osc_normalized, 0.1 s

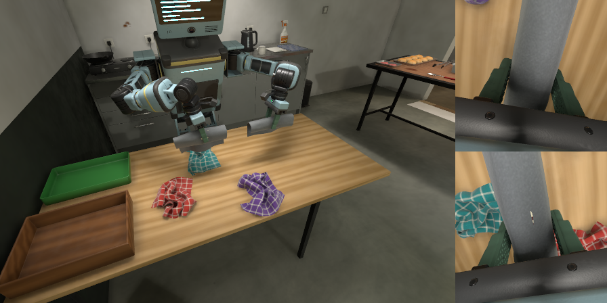R 580 -95 201, 1 21 -98, 100 -1 1, 49. L 585 219 191, -1 -21 -98, -100 0 1, 49. Base. Camera 1346 -256 681, -76 26 -59, 35 94 -4

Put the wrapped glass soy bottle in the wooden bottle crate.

[0.000, 0.000, 0.000, 0.000, 0.000, 0.000, 0.28, 0.000, 0.000, 0.000, 0.000, 0.000, 0.000, 0.29, 0.003, -0.023, 0.000]
